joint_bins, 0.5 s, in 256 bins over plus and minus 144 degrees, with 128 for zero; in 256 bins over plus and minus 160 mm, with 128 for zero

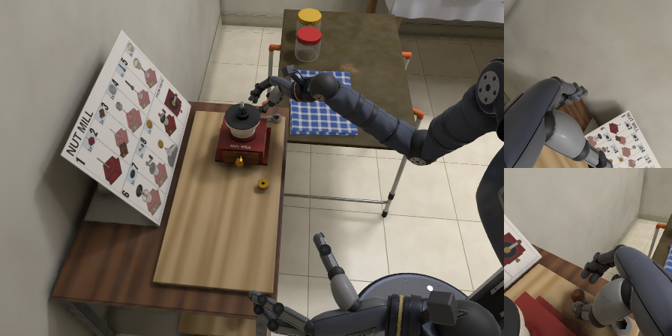R joints 4 19 27 108 1 -66 77, 531 -528 69, 70 10 -70, 14 -99 0, 36, tips 15 21 124, 24 72 125, 6 72 125, -10 40 66, -21 39 60. L joints 34 20 -15 137 23 -84 119, 534 100 363, 54 -84 -9, -79 -54 29, 96, tips 15 12 123, 21 -106 124, 4 -106 125, -13 -107 122, -28 -104 102. Torso joints 710. Base. Camera 598 330 900, -4 -60 -80, -100 7 -1

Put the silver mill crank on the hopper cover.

129 127 127 124 126 132 129 31 128 137 128 128 119 128 128 119 128 128 128 128 128 128 128 128 128 128 128 128 128 128 255 128 128 128 128 128 128 128 128 128 128 128 128 128 128 128 128 128 128 128
